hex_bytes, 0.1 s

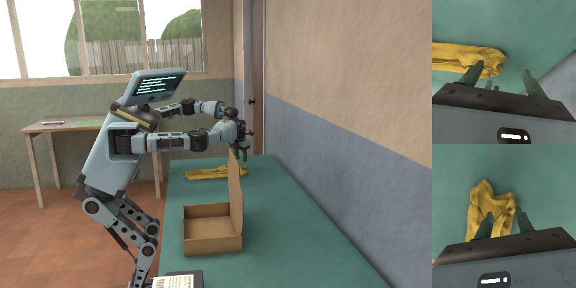R 127 599 1803, 10 98 16, 69 5 -73, 46. L 115 559 1957, 15 93 -34, 98 -10 14, 83. Base. Camera 693, -1 27 96, 100 3 0

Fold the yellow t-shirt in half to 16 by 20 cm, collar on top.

7F28137DB83480A74E8D07E87FA83180181A80444F800800800
